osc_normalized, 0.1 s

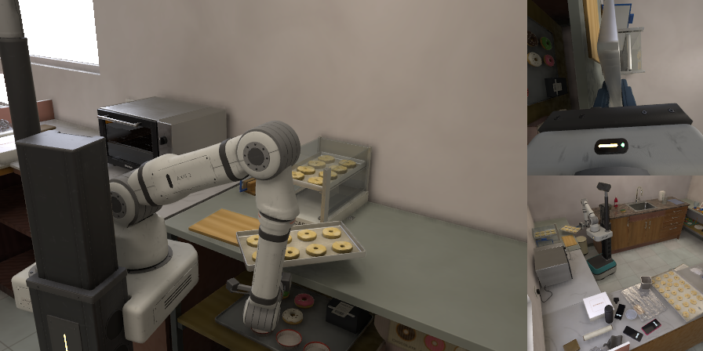R 221 -312 74, 99 15 0, -1 2 100, 19. Base. Camera -822 -640 719, 88 32 -35, 34 -94 2

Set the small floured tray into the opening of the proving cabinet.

[0.013, 0.026, -0.001, -0.002, -0.001, 0.047, 1.00, 0.000, 0.000, 0.000]
